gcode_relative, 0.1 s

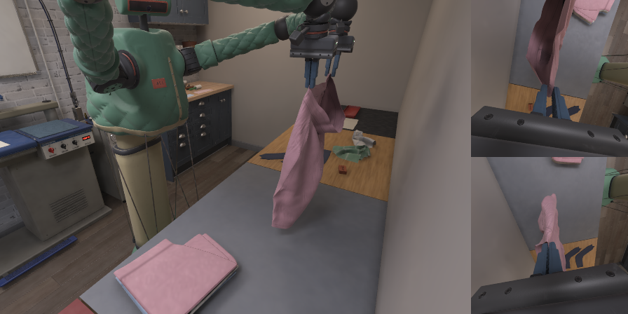R 850 -109 582, 0 17 -98, -100 0 0, 2. L 849 146 578, 0 -18 -98, -100 0 0, 11. Base. Camera 1043 -835 709, -46 76 -45, 85 52 0

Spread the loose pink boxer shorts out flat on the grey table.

T1 G91 G1 X0.0 Y0.0 Z0.0 A0.0 B0.0 C0.0 S0.2
T2 G91 G1 X0.0 Y0.0 Z0.0 A0.0 B0.0 C0.0 S5.5
